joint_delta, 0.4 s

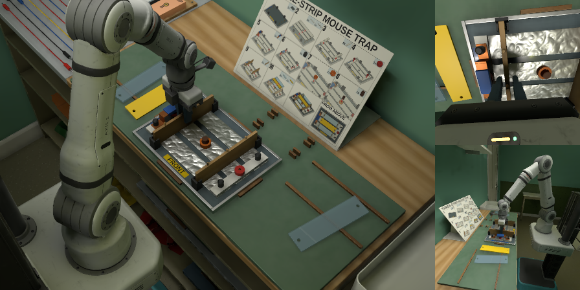R joints -24 18 125 0 37 22, 436 170 77, 0 0 -100, 3 -100 0, 20. Torso joints 486. Base. Camera -121 -663 1181, 39 49 -78, 77 -63 -1

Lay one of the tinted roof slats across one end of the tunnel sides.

R469475453503578524540 B500500500
